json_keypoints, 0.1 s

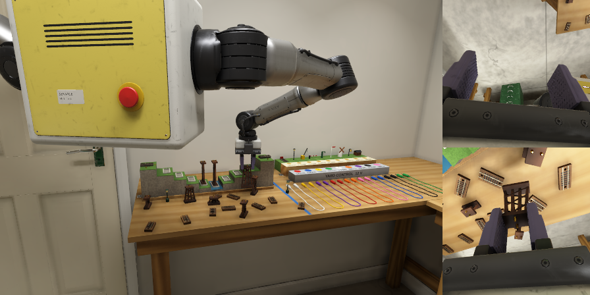R 469 -227 140, 0 0 -100, 13 -99 0, 29. L 302 409 602, 0 0 -100, 0 -100 0, 94. Base. Camera -502 -285 444, 96 16 -24, 16 -99 0
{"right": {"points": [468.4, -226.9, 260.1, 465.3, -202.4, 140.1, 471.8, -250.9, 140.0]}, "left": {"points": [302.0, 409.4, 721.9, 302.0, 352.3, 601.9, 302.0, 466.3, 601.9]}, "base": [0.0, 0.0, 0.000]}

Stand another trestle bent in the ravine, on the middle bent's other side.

{"right": {"points": [486.6, -195.6, 274.1, 487.7, -185.6, 154.1, 483.9, -205.3, 154.1]}, "left": {"points": [302.1, 409.5, 722.3, 302.2, 352.6, 602.3, 302.2, 466.6, 602.3]}, "base": [-0.1, 0.1, 0.000]}
